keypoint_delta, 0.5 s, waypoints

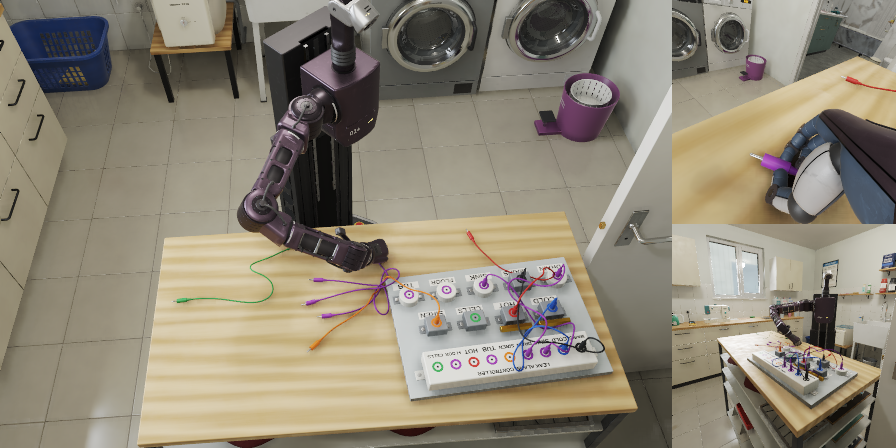R 59 1429 998, -18 90 39, 91 0 41, 1, tips 15 28 89, 16 48 90, 6 37 60, -8 34 53, -17 33 48. Base. Camera 1427, -2 79 61, 100 3 0

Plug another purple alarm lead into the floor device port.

R503479500508498507501498502t500508498i501493498m500500495r500500497l500500497 B500500500
